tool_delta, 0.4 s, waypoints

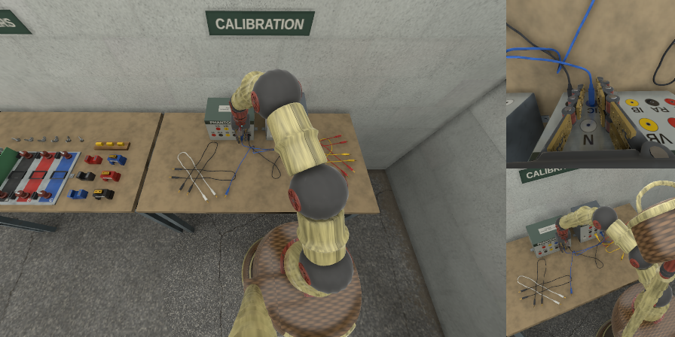R -60 863 644, -1 100 7, -100 0 -3, 21. Base. Camera 925, 0 89 47, 100 0 0

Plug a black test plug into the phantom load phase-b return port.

R515510462500500492500 B500500500
